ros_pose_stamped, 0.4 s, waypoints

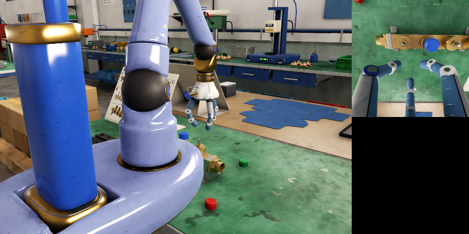R 392 94 161, -1 0 -100, 50 87 0, 45, tips 0 -31 146, 27 16 146, -26 15 147. Base. Camera -403 -548 506, 68 67 -30, 69 -72 -3
pose: {position: {x: 0.3918, y: 0.0943, z: 0.1610}, orientation: {x: -0.259, y: -0.966, z: -0.001, w: 0.006}}
gripper: {position: 0.0453}
thumb: {thumb_x: 0.0000, thumb_y: -0.0306, thumb_z: 0.1464}
index: {index_x: 0.0267, index_y: 0.0155, index_z: 0.1461}
middle: {middle_x: -0.0265, middle_y: 0.0152, middle_z: 0.1465}
base: {forward: 0.0000, left: 0.0000, turn_left: 0.000}

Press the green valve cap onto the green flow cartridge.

pose: {position: {x: 0.4770, y: 0.0057, z: 0.1178}, orientation: {x: -0.263, y: -0.965, z: -0.001, w: 0.002}}
gripper: {position: 0.0459}
thumb: {thumb_x: 0.0000, thumb_y: -0.0301, thumb_z: 0.1456}
index: {index_x: 0.0266, index_y: 0.0153, index_z: 0.1462}
middle: {middle_x: -0.0270, middle_y: 0.0153, middle_z: 0.1467}
base: {forward: -0.0001, left: 0.0000, turn_left: 0.000}
